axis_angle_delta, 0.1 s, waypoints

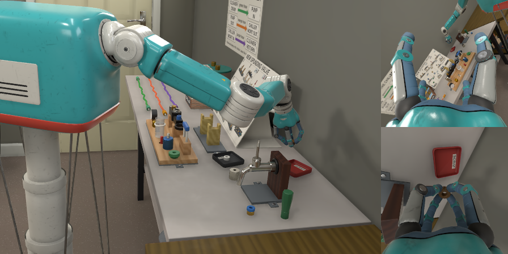R 381 -703 1019, 23 -30 -93, 3 -95 31, 16, tips 0 -14 123, 15 0 122, 0 15 122, -15 0 123. L 438 187 1301, -18 -98 -7, -98 18 -4, 126, tips 0 73 123, 73 0 123, 0 -73 123, -73 0 123. Base. Camera -998 -710 1561, 90 24 -36, 27 -96 5

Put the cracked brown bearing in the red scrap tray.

right position: 4.5 -2.5 -4.7; rotation: 0.39 -0.39 -0.83 5.5; gripper: 0.1; thumb: 0.0 2.3 -1.5; index: -3.1 0.0 -2.3; middle: 0.0 -3.1 -2.3; ring: 3.3 0.0 -2.5
left position: 0.0 0.0 0.0; rotation: -0.43 -0.22 -0.88 0.1
base: 0.0 0.0 0.0
